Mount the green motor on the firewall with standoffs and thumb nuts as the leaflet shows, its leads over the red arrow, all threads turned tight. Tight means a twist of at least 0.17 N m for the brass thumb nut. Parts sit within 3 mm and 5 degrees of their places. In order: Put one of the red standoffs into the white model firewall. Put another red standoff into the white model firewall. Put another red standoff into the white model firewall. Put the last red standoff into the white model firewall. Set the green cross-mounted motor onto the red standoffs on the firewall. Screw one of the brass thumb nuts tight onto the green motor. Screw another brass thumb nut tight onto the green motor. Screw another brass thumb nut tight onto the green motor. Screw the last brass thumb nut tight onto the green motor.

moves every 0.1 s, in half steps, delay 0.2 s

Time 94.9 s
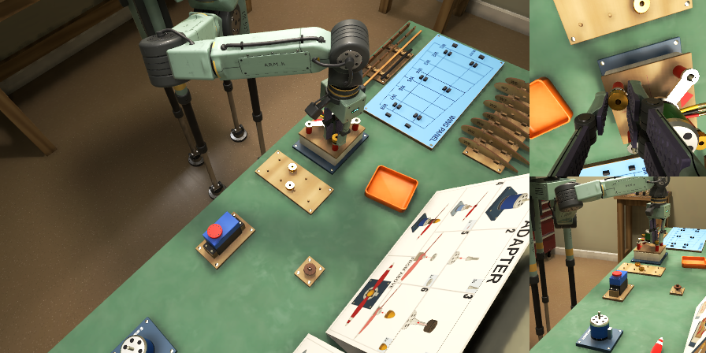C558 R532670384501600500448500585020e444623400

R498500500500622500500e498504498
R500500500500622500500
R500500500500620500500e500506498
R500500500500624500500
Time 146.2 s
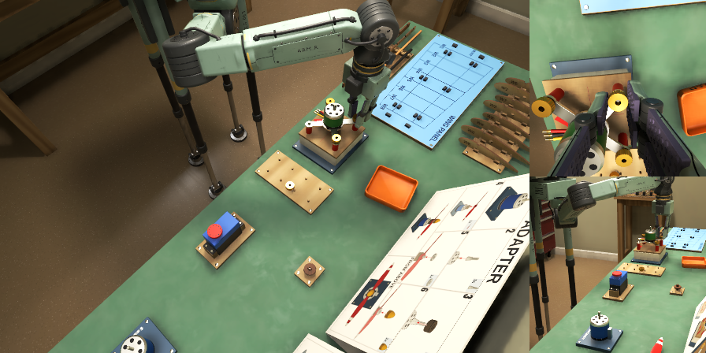C558 R546670399500600500567500425020e456623400

R500500500500564500500e496476513
R500500500500526500500
hold
hold
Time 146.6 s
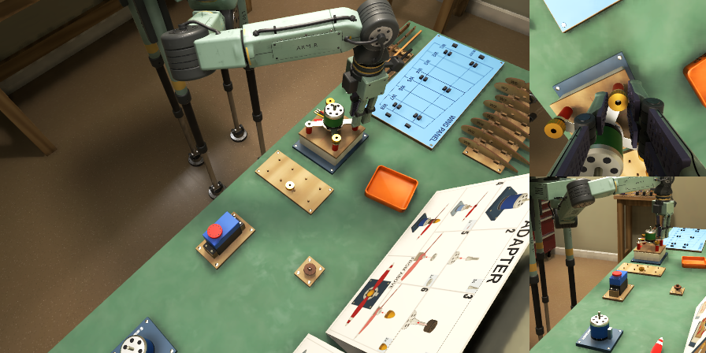C558 R546670399500600500533500406021e456619401

R500500500500500500510
R500500500500500500505
hold
hold
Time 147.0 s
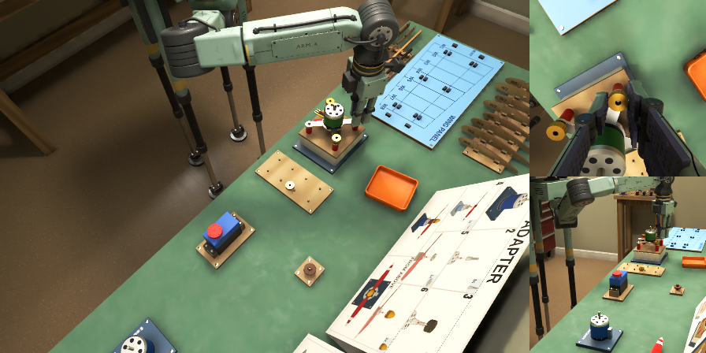C558 R546670399500600500531500405022e456619402

R500496498
R503476494500494500500
R508456483500482500500
R506462457500454500500
